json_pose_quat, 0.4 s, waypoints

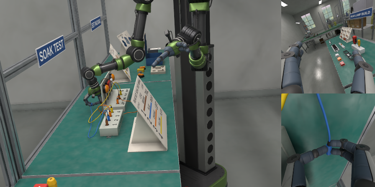R 478 -369 837, 17 -33 -93, 77 -54 33, 4, tips 0 -9 125, 12 12 130, -12 12 130. L 571 464 1278, 81 58 -7, 50 -75 -43, 126, tips 0 75 145, 12 -74 147, -12 -74 147. Base. Camera 1466 1337 1556, -60 -73 -32, -75 66 -9
{"right": {"position": [0.478, -0.369, 0.837], "rotation": [0.190, 0.878, 0.440, 0.000], "gripper": 0.004, "thumb": [0.000, -0.009, 0.125], "index": [0.012, 0.012, 0.130], "middle": [-0.012, 0.012, 0.130]}, "left": {"position": [0.571, 0.464, 1.278], "rotation": [0.346, -0.729, -0.063, -0.587], "gripper": 0.126, "thumb": [0.000, 0.075, 0.145], "index": [0.012, -0.074, 0.147], "middle": [-0.012, -0.074, 0.147]}, "base": [0.000, 0.000, 0.000]}

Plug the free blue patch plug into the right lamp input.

{"right": {"position": [0.477, -0.368, 0.841], "rotation": [0.209, 0.875, 0.436, 0.008], "gripper": 0.000, "thumb": [0.000, 0.007, 0.115], "index": [0.012, -0.002, 0.121], "middle": [-0.012, -0.004, 0.121]}, "left": {"position": [0.572, 0.463, 1.278], "rotation": [0.347, -0.728, -0.062, -0.588]}, "base": [0.000, -0.001, 0.000]}
